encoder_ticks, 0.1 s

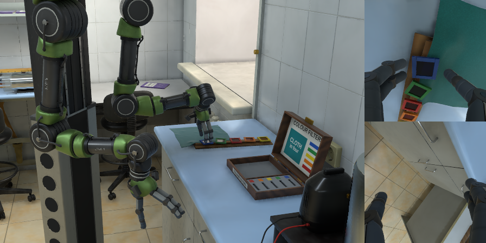R joints 0 -18 117 0 -107 0, 400 -220 42, 52 0 -85, 85 0 52, 126, tips 0 -75 146, 12 74 147, -12 74 147. L joints 37 -15 114 -41 -95 -86, 282 468 48, 10 10 -99, -69 73 0, 61, tips 0 40 145, 12 -38 146, -12 -38 146. Torso joints 781. Base. Camera 914 -1230 759, -38 86 -33, 91 40 1
2048,1840,3377,2049,832,2047,126,0,-75,146,12,74,147,-12,74,147,2474,1881,3346,1585,970,1067,61,0,40,145,12,-38,146,-12,-38,146,781,0,0,2048

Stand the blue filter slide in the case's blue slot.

2048,1840,3377,2049,832,2047,126,0,-75,146,12,74,147,-12,74,147,2476,1879,3314,1586,995,1091,55,0,37,145,12,-35,146,-12,-35,146,781,0,0,2048
